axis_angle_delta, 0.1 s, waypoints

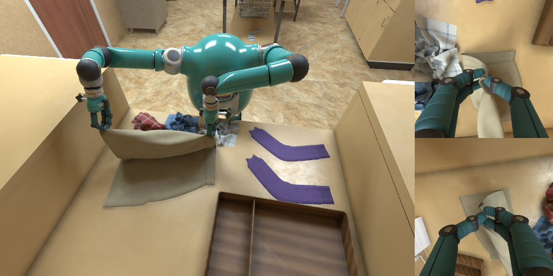R 458 -471 263, 24 -12 -96, -95 16 -25, 0, tips 0 -5 142, 12 7 145, -12 6 145. L 419 -45 171, 13 -3 -99, 99 -11 13, 0, tips 0 7 143, 12 -6 144, -12 -7 145. Base. Camera 1028 -7 878, -64 -6 -77, -3 100 -5

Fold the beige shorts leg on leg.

right position: -0.1 0.0 0.1; rotation: -0.96 0.21 -0.16 0.3; thumb: 0.0 1.6 -0.9; index: 0.0 -1.4 -0.7; middle: 0.0 -1.4 -0.6
left position: -0.1 0.0 0.0; rotation: -0.06 0.27 -0.96 0.8; thumb: 0.0 -1.5 -0.9; index: 0.0 1.2 -0.6; middle: 0.0 1.3 -0.6
base: 0.0 0.0 0.0
